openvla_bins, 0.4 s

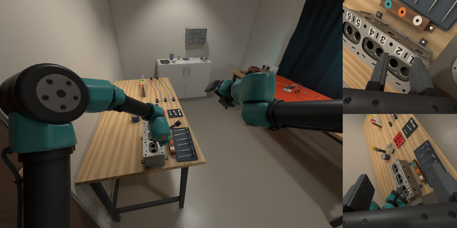R 197 -79 579, -27 -2 96, 80 55 24, 94. L -47 135 746, 1 38 93, 41 84 -35, 36. Camera 737, 0 -81 -59

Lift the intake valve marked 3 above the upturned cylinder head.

128 128 128 128 128 128 255 179 127 184 105 128 156 98
